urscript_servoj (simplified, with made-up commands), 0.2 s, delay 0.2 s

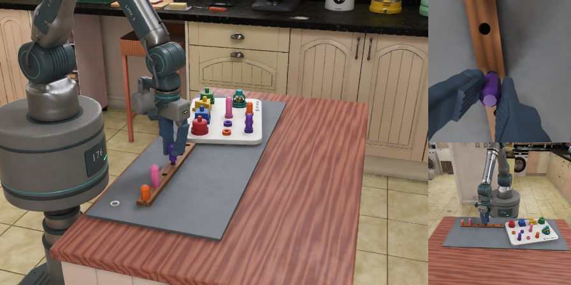R joints 21 24 119 0 37 -83, 462 -164 58, 0 0 -100, -88 47 0, 19. Torso joints 164. Base. Camera 858 -1307 669, -21 87 -44, 97 23 0
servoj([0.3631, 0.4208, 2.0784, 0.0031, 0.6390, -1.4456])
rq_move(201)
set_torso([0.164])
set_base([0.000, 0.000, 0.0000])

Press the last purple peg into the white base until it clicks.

servoj([0.2076, 0.3700, 2.0433, 0.0003, 0.7259, -1.2565])
rq_move(255)
